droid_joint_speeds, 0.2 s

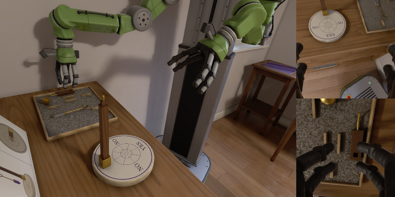R joints 27 -10 47 58 40 -111 114, 467 -380 68, 9 3 -100, -26 -96 -5, 33, tips 19 -25 147, 18 25 147, -18 25 147, -18 -25 146. L joints -3 -48 25 134 48 -86 88, 361 89 220, 57 -40 -72, -54 -84 5, 126, tips 18 74 147, 18 -74 147, -18 -74 147, -18 74 147. Torso joints 822. Camera 882 277 430, -74 -45 -49, -56 82 10

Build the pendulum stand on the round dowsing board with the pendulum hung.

[0.05, 0.33, -0.22, -0.26, -0.12, -0.13, 0.23, 0.74, 0.000, 0.000, 0.000, 0.000, 0.000, 0.000, 0.000, 0.000, 0.000, 0.000, 0.000, 0.000, 0.00, -0.04, 0.07, -0.03, 0.00, 0.00, 0.00, 0.00, 0.000, 0.000, 0.000, 0.000, 0.000, 0.000, 0.000, 0.000, 0.000, 0.000, 0.000, 0.000, -0.005]
